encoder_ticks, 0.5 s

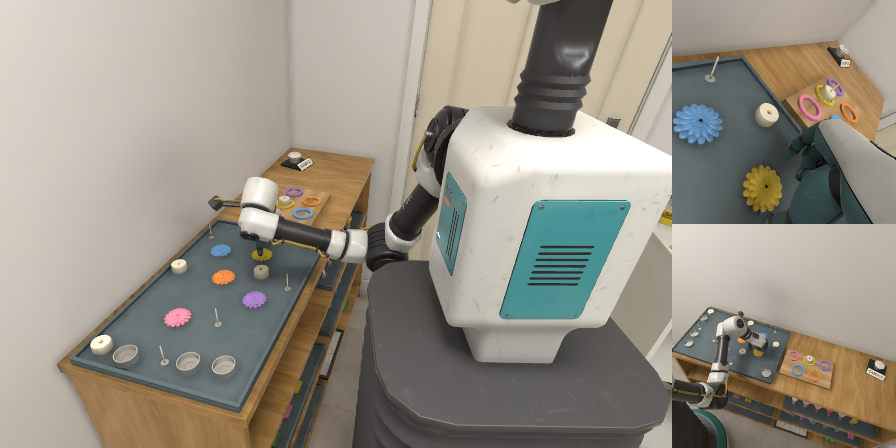R joints 10 22 100 -16 -103 77, 408 -451 58, 0 -1 -100, 10 -99 1, 42, tips 15 7 125, 15 86 125, 7 44 74, -10 40 66, -22 39 60. Torso joints 358. Base. Camera 234 415 650, -3 -85 -52, -100 1 4
2165,2296,3189,1865,877,2928,42,15,7,125,15,86,125,7,44,74,-10,40,66,-22,39,60,358,0,0,2048

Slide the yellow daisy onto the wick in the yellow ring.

2147,2280,3145,1852,935,2951,42,15,7,125,15,86,125,7,44,74,-10,40,66,-21,39,59,358,0,0,2048
